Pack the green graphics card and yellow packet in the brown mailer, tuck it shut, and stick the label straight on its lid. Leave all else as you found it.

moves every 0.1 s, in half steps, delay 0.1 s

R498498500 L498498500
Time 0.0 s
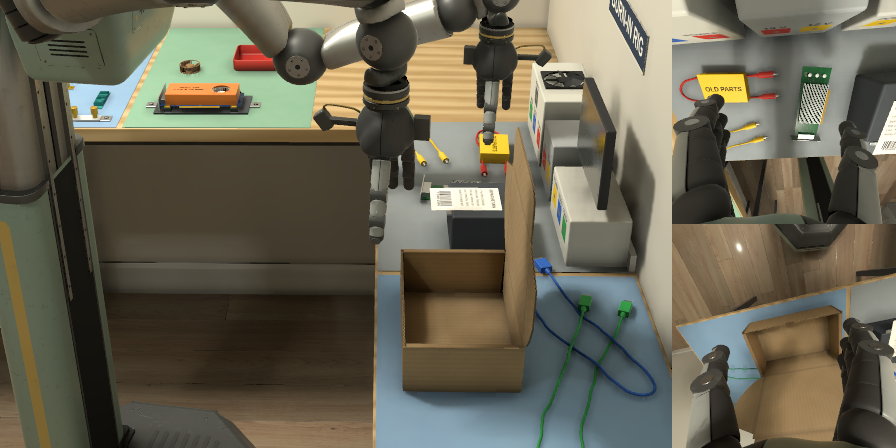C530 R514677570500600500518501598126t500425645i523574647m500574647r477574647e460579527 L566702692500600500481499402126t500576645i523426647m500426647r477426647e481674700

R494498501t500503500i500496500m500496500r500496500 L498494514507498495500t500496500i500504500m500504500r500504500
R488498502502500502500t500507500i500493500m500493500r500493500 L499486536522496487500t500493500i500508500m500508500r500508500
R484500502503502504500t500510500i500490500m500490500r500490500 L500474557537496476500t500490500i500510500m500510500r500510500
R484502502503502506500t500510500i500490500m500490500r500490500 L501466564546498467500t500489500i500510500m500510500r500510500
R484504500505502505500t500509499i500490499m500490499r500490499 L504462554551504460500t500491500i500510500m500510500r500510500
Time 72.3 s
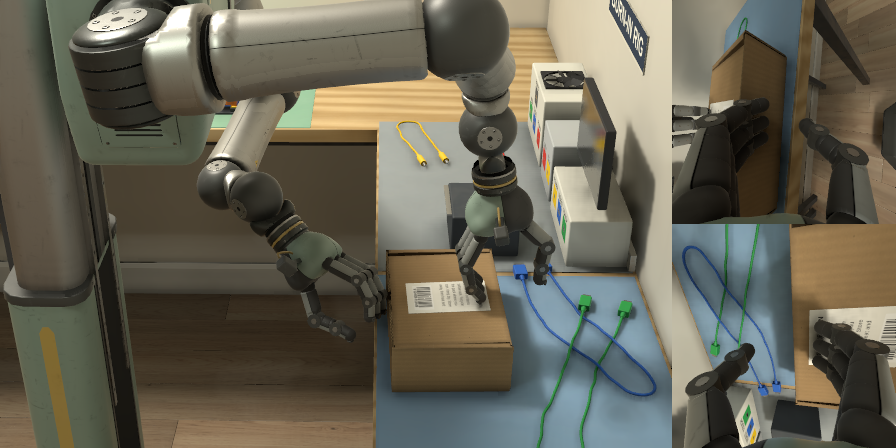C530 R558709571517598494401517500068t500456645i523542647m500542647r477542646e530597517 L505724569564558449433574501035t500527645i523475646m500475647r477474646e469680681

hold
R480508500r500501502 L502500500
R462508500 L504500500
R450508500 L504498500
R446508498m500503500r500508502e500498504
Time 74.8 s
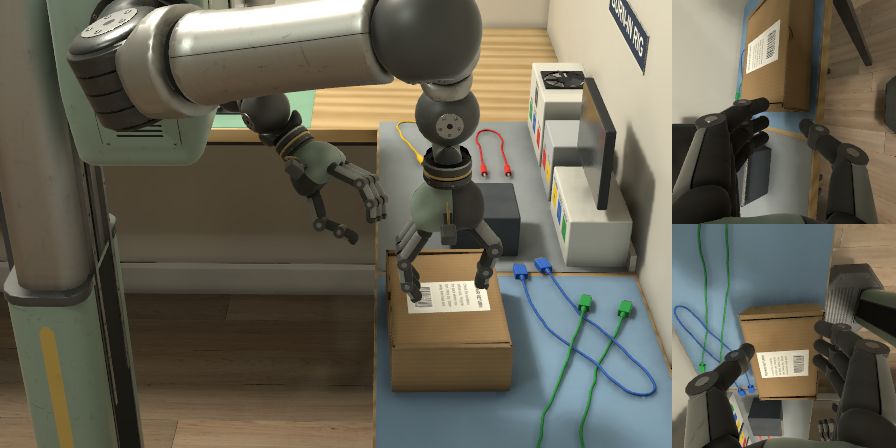C530 R533691544503600499400503500069t500456645i523542647m500542646r477542647e518583483 L507707610563558449432574501035t500527645i523475646m500475647r477475646e464640718

R498494488
R498498496
L498498500
hold
hold
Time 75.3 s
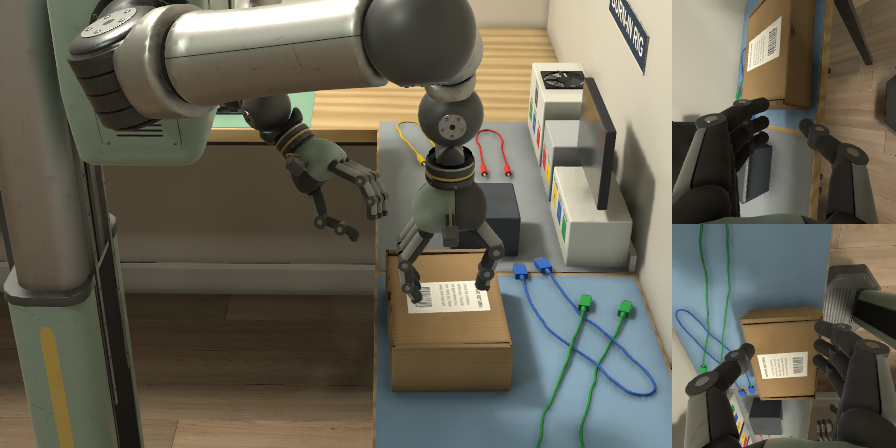C530 R533690542502600499400502500069t500456645i523542647m500542646r477542647e517583480 L507707611563558449433574501035t500527645i523475646m500475647r477475646e468637718

L502498518t500504500i500497500m500496500r500496500
L508498540t500507500i500493500m500493500r500493500
L510500556t500507500i500493500m500493500r500493500
L512500564
L510500560
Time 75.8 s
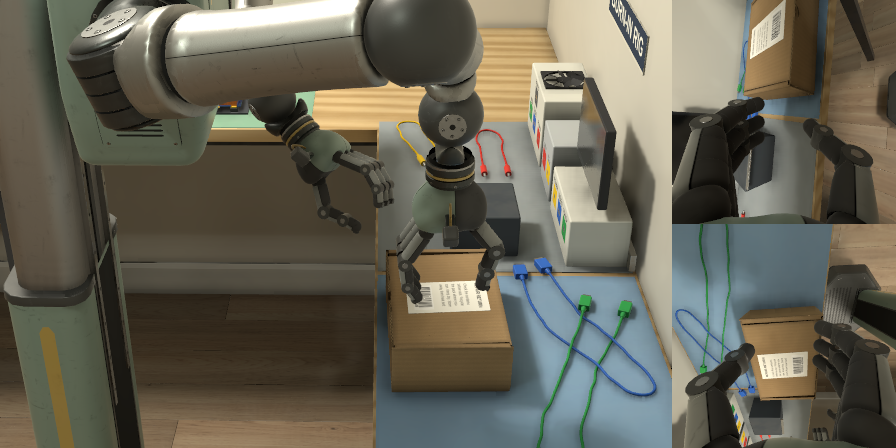C530 R533690542502600499400502500069t500456645i523542647m500542646r477542647e517583480 L509707620563558449433574501046t500533645i523469647m500469647r477469646e463628722

L508498544
L504498522
hold
hold
hold
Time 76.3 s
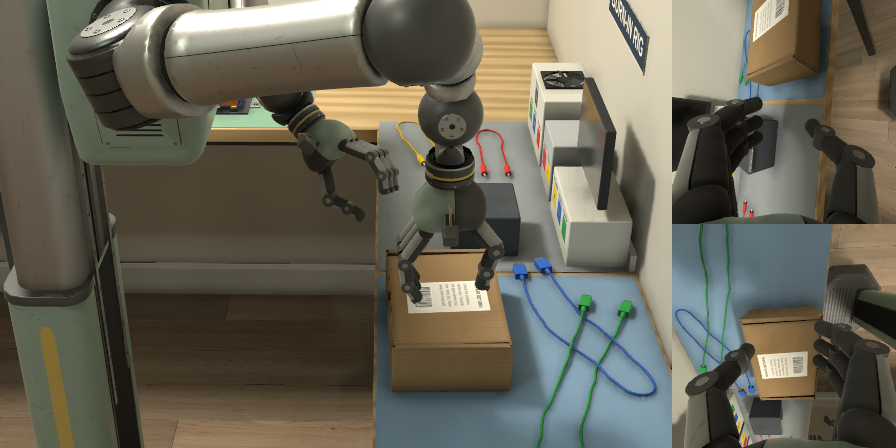C530 R533690542502600499400502500069t500456645i523542647m500542646r477542647e517583480 L511707629563558449432574501049t500534645i523467647m500467647r477467646e456618725

hold
hold
hold
hold
hold
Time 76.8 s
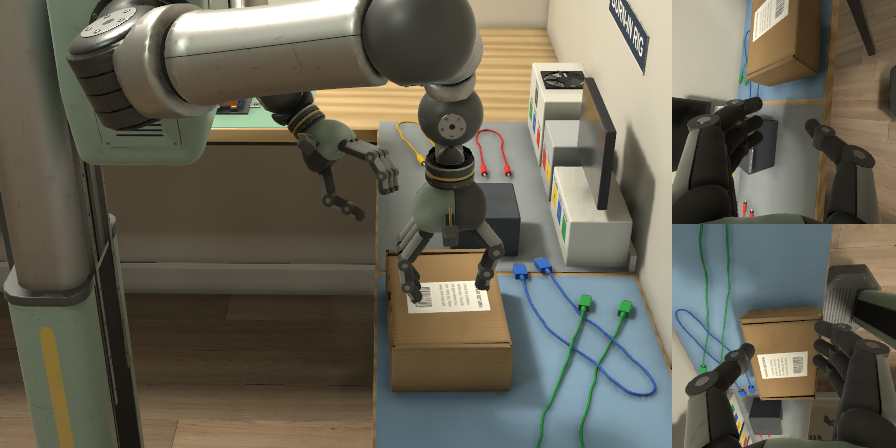C530 R533690542502600499400502500069t500456645i523542647m500542646r477542647e517583480 L511707629563559449432574501049t500534645i523467647m500467647r477467646e456618725

hold
hold
hold
hold
hold
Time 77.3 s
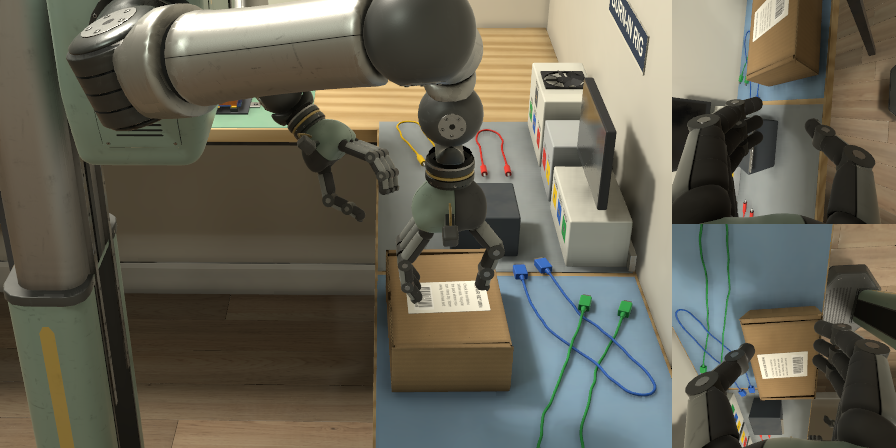C530 R533690542502600499400502500069t500456645i523542647m500542646r477542647e517583480 L511707629563559449432574501049t500534645i523467647m500467647r477467646e456618725

done
